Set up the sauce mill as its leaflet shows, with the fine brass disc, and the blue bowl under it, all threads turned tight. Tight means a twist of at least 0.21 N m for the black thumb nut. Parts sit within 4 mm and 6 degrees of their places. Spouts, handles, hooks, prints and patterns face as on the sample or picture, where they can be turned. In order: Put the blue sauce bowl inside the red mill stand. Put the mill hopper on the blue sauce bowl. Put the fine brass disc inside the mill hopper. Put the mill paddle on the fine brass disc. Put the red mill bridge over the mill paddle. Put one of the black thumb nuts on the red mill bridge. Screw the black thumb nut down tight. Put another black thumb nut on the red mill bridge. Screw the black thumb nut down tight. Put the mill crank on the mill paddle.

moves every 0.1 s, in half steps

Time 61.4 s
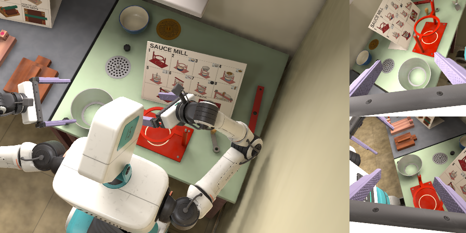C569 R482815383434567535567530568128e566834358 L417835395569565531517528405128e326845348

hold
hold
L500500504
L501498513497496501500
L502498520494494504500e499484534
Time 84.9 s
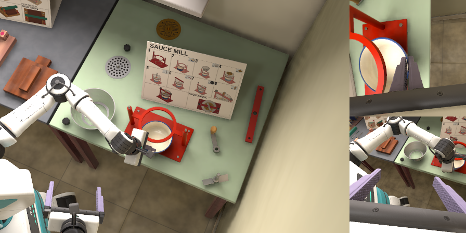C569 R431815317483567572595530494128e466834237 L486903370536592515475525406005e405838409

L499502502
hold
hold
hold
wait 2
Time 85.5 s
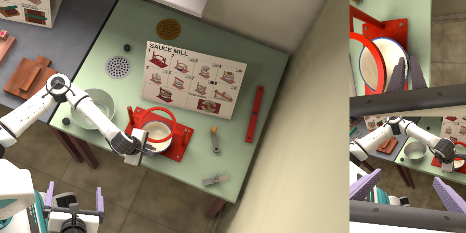C569 R431816317483567572595530494128e466834237 L486903370536592515475525406013e405838409

L493480497
L485460494e498474506
L481450490501498503500
L481458488507496505500
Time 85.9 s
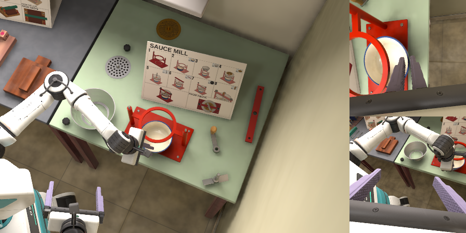C569 R431815317483567572595530494128e466834236 L483896369536592515476525406013e405834410

L492478483515494511500
L501496483523490516500
L504506480529488519500
L506508481529488519500
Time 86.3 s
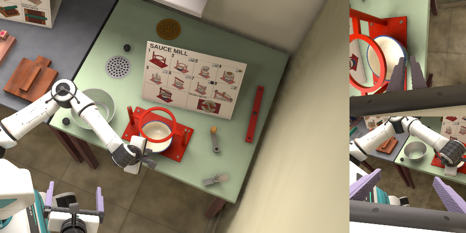C569 R431816317483567572595530494128e466834236 L483894365524592532479537410013e414830398

L505510483527490518500
L504514486524492515500
L502528496516494509500
L503540508
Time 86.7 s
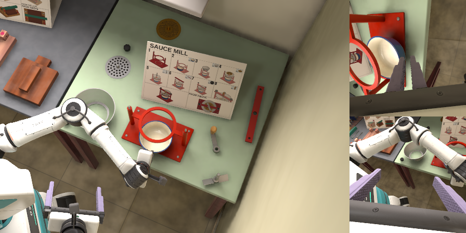C569 R431816317483567572595530494128e466834236 L483897362512587548480550416013e423831383

L505530519
L507512529500500500500
L508502532
L506500531
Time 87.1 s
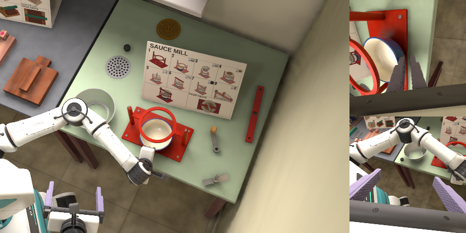C569 R431815317483567572595530494128e466834236 L485901368511587549480550416013e422833385

L505500528
L507500525
L505500515
L501500503
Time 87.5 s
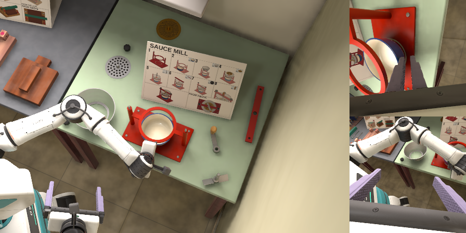C569 R431816317483567572595530494128e466834236 L486901373511587549480550416013e421833388

L497496488
L494490478
L493478471
L494468469
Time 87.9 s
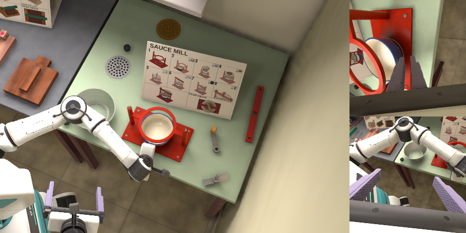C569 R431816317483567572595530494128e466834236 L485899369512587549480550416013e422832386

L495468476
L497476486
L499488493
hold
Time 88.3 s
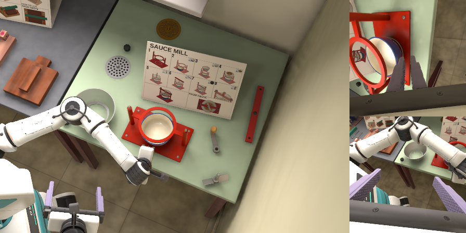C569 R431815317483567572595530494128e466834236 L484894365512587549480550416013e422829384

hold
hold
L488494493496504500500
L477484484489510500500
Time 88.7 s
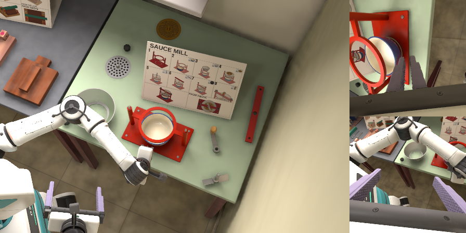C569 R431816317483567572595530494128e466834236 L482893364513588546478548415013e422829385

L461468479482514501500
L452454484475518502500
L459444504473522502500
L473440528471524501500
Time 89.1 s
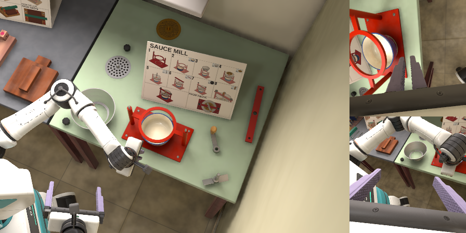C569 R431815317483567573595530494128e466834236 L474882363518594528465533412013e414825398

L495448548471524501500
L517460562472524499500
L535474567473524497500
L546486567473524497500
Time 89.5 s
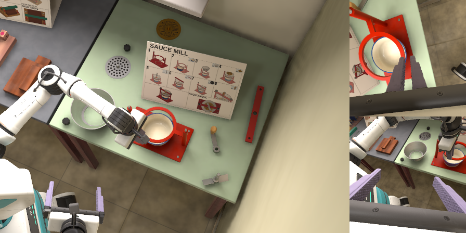C569 R431815317483567573595530494128e466834236 L479874376522598504449515415013e402826411

L554498562474526495500
L558506557474524494500
L556514548477522493500
L550522532482518492500
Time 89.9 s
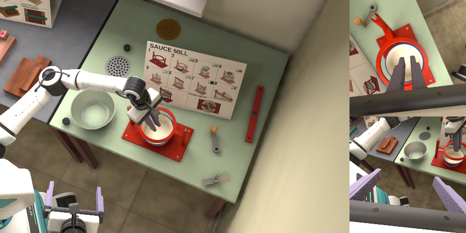C569 R431815317483567572595530494128e466834236 L491876387524595481435501424013e402830412

L535540515489510495500
L523558501497506497500
L515568495501502498500
L512568492
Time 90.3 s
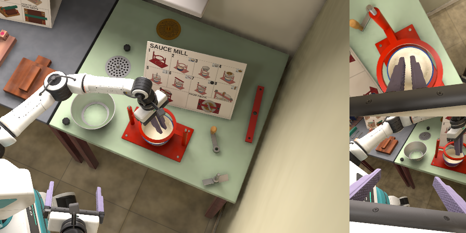C569 R431815317483567572595530494128e466834236 L495889388525594477433500426013e404836410

L511560489
L511552489
L511540489
L511530489
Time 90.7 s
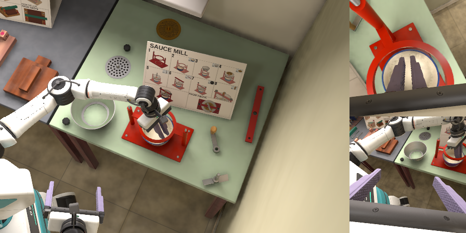C569 R431815317483567572595530494128e466834236 L498899385525594477433500426013e406841408

L511516489
L510508491
L507502494
hold
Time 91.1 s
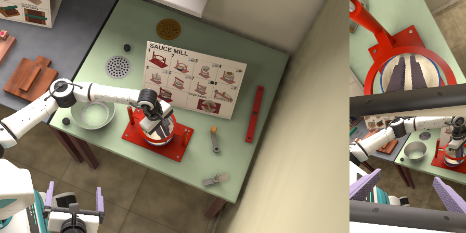C569 R431815317483567572595530494128e466834236 L500901384525594477433500426013e408842406

L496496505
L492494509
L490492509
L491494507
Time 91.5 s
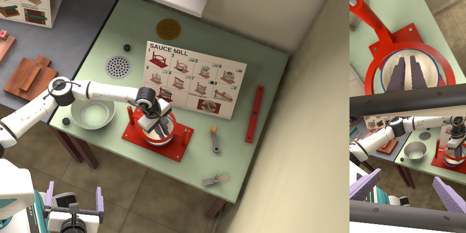C569 R431815317483567572595530494128e466834236 L498900385525594477433500426013e406842408

L495496507
L498498504
hold
hold
L495480502498500499531
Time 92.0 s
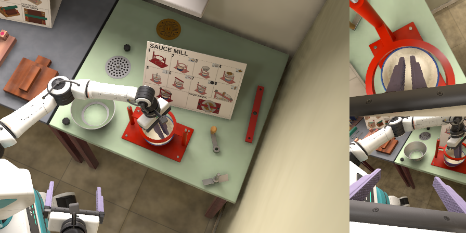C569 R431816317483567572595530494128e466834236 L497899386525594477433500426013e406842408

L491458507
L489438511
L487428510
L485424511
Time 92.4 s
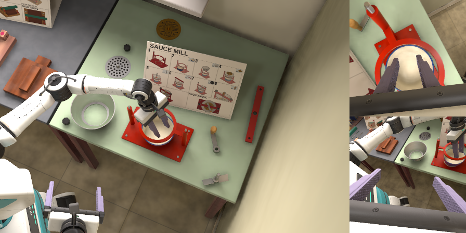C569 R431815317483567572595530494128e466834236 L495887388526594477433500426044e404837410

L481428509503498503500
L470450505506492507500
L455472498508486508500
L435482494513478510500
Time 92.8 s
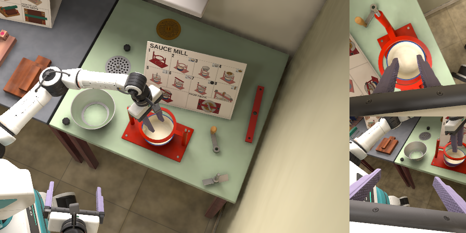C569 R431816317483567572595530494128e466834236 L489876389524595482437501422044e401831413

L420480488516472513500
L415480481518470514500
L412484476518470514500
L414488472519470512500e482472507
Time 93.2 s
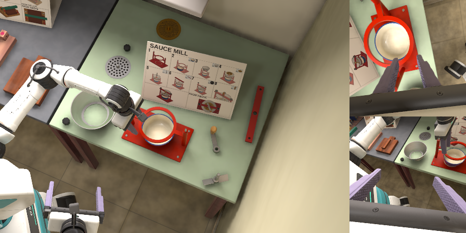C569 R431815317483567572595530494128e466834236 L471872385518598499455507411044e394827418

L413490470521470511500e488468502
L413494470521470511500e491456496
L413498470520470509500e491440490
L411506473521470507500e490436487
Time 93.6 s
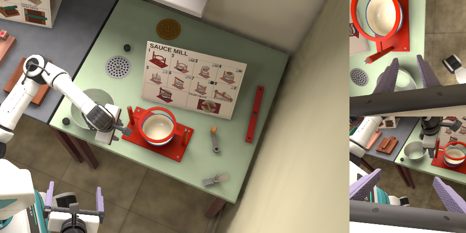C569 R431815317483567572595530494128e466834237 L452870379510598518475520405044e391817417

L413516480521470507500e494442484
L419530496522468505500e495458485
L427544513522470505500e497468488
L443552532523472503500e501484492
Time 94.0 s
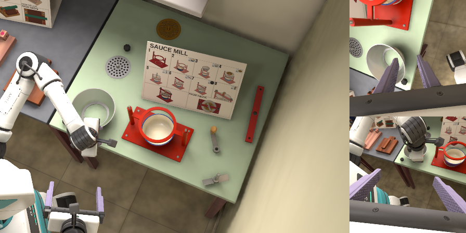C569 R431816317483567572595530494128e466834237 L434876378501593536496536407044e390807415

L461552542522474500500e506500496
L477544538517480501500e509510499
L488528528511488500500
L495512513504494500500
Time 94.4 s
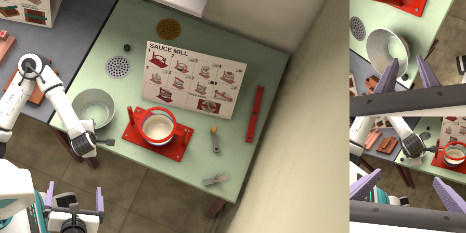C569 R431815317483567572595530494128e466834237 L428886386495588548510548413044e391808414

L498504504
hold
hold
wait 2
L499518508
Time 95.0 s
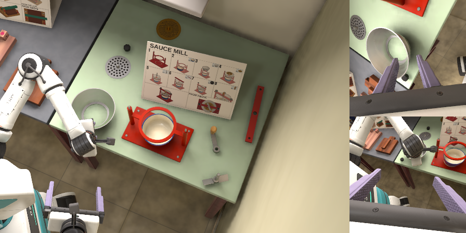C569 R431816317483567572595530494128e466834237 L428886387494588548511548413044e391809415

L497536518502500501500
L496544524
L497540523
L497534518
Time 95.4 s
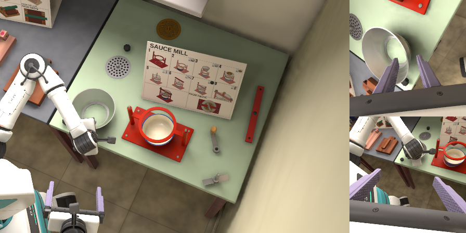C569 R431816317483567572595530494128e466834237 L427894391494587548511549413044e390813417

L499526513
L500514506
L501504503500500500500
hold
